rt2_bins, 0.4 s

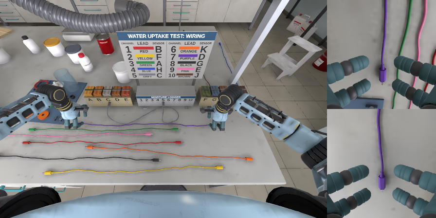R 443 -256 39, 0 -1 -100, 100 -2 0, 29, tips 19 -22 109, 19 23 109, -19 23 109, -19 -22 109. L 452 432 38, 0 0 -100, -100 2 0, 29, tips 19 22 109, 19 -23 109, -19 -22 109, -19 22 109. Base. Head 0 56. Camera 124 1 643, 55 0 -83, 0 -100 0

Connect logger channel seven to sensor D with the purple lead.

0 128 129 121 129 128 128 202 128 132 128 128 124 128 128 124 128 128 132 128 127 129 121 128 128 128 202 128 124 128 128 132 128 128 132 128 128 125 128 128 128 128 128 128
